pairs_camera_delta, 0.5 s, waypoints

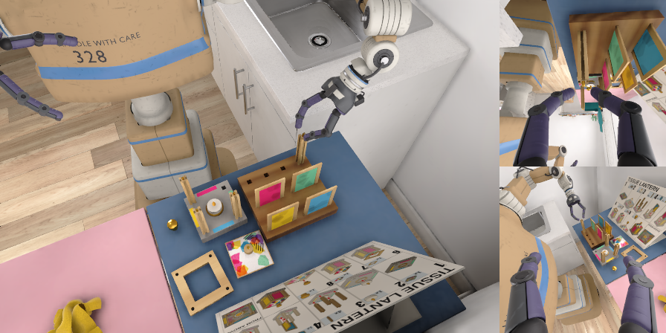R -331 -159 631, 84 19 51, -3 95 -30, 126, tips 0 -74 146, 0 74 147. L 132 -89 865, -58 62 52, 40 78 -49, 24, tips 0 20 146, 0 -20 147. Base. Camera 872, -4 -52 -85

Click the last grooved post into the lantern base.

R: position x=+0 y=+0 z=+0 rotation rx=+0.0 ry=+0.1 rz=+0.0 | L: position x=+2 y=+15 z=+22 rotation rx=+0.3 ry=-0.1 rz=-0.5 grip=-1 thumb thumb_x=+0 thumb_y=+0 thumb_z=+0 index index_x=+0 index_y=+0 index_z=+0 | base forward=+0 left=+0 turn_left=+0.0
